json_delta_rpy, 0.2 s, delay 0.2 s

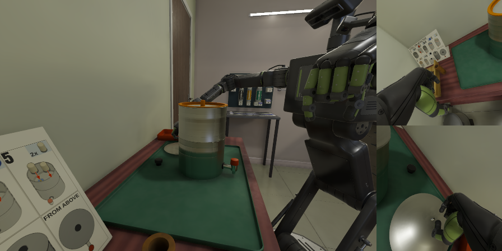R 542 -382 62, 0 0 -100, 100 -7 0, 11, tips 17 28 106, 17 65 108, 6 43 74, -10 40 66, -21 39 60. L 444 295 316, 0 0 -100, -98 18 0, 40, tips 15 -9 124, 14 -85 126, 6 -43 74, -10 -40 66, -21 -39 60. Base. Camera 766 503 359, -28 -93 -23, -96 28 1

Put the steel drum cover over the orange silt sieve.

{"right": {"position": {"x": -0.6, "y": 1.4, "z": -7.1}}}
